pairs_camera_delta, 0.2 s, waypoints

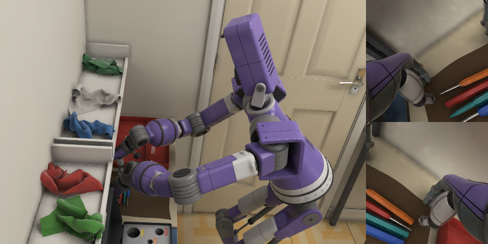R -298 214 1830, -9 80 59, -100 -6 -7, 29, tips 15 25 124, 21 69 126, 4 69 126, -12 70 121. L -295 324 1682, -9 80 59, 100 6 8, 29, tips 15 -25 124, 21 -69 126, 4 -69 125, -12 -69 122. Base. Camera 1305, 9 -80 -59

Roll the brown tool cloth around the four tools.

R: position x=-3 y=+6 z=+4 grip=+1 thumb thumb_x=+0 thumb_y=-1 thumb_z=+1 index index_x=+0 index_y=+0 index_z=+0 middle middle_x=+0 middle_y=+0 middle_z=+0 ring ring_x=+0 ring_y=+0 ring_z=+0 | L: position x=-2 y=+6 z=+5 grip=+1 thumb thumb_x=+0 thumb_y=+0 thumb_z=+0 index index_x=+0 index_y=+0 index_z=+0 middle middle_x=+0 middle_y=+0 middle_z=+0 ring ring_x=+0 ring_y=+0 ring_z=+0 | base forward=+0 left=+0 turn_left=+0.0
